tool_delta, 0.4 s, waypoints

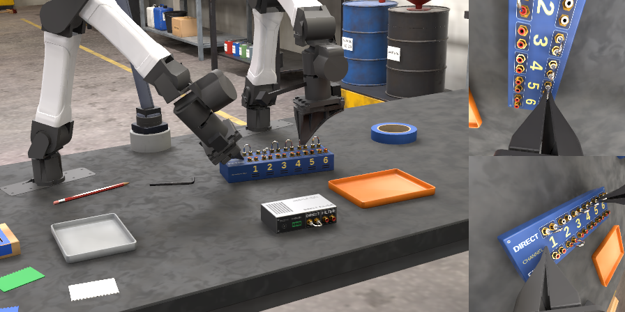R -3 466 1461, 59 76 25, 78 -63 6, 0. L 136 454 1526, 7 100 3, -26 -1 96, 2. Camera 517, -1 30 95, 100 3 0

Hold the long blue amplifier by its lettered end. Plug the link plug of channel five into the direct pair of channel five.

R500500500500500500500 L500501494499500500519
